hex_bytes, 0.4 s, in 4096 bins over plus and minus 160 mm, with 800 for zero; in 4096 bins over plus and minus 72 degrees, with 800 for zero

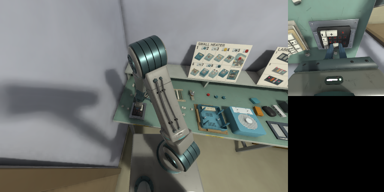R -54 695 410, -20 98 2, -11 0 -99, 17. Base. Camera 767, 0 80 60, 100 0 0

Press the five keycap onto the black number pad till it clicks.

7EF7EF81880980282DE15800800800
